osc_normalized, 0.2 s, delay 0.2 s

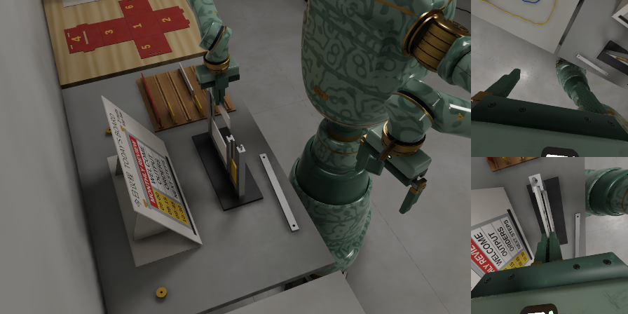R 418 -130 254, -1 1 -100, -98 21 1, 3. L 380 420 440, 0 0 -100, 0 -100 0, 110. Base. Camera 903 705 1155, -35 -54 -77, -84 55 0

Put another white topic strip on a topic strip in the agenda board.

[0.001, -0.004, -0.117, 0.000, 0.000, 0.000, 1.00, 0.000, 0.000, 0.000, 0.000, 0.000, 0.000, -1.00, 0.000, 0.000, 0.000]
